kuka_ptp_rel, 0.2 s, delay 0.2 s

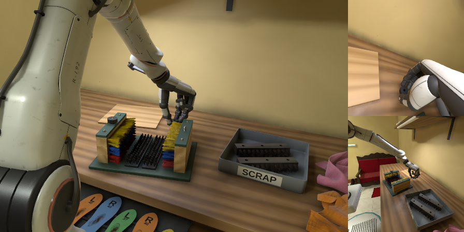R joints -11 28 96 -57 37 64, 754 65 56, 4 -2 -100, 89 -44 4, 22, tips 21 44 176, 33 88 178, 8 87 177, -14 57 86, -30 57 77. Torso joints 461. Base. Camera -147 -295 461, 86 35 -38, 39 -92 4

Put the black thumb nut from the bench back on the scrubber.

PTP_REL {A1 2.03, A2 -1.82, A3 -0.59, A4 14.46, A5 -2.00, A6 -20.06}
GRIP(6.6)
SET_thumb({thumb_x 0.0, thumb_y 4.8, thumb_z -2.0})
SET_index({index_x -0.6, index_y -2.3, index_z -0.2})
SET_middle({middle_x 0.1, middle_y -2.2, middle_z -0.9})
SET_ring({ring_x 0.0, ring_y 0.5, ring_z -1.3})
SET_little({little_x -0.7, little_y 1.1, little_z -2.8})
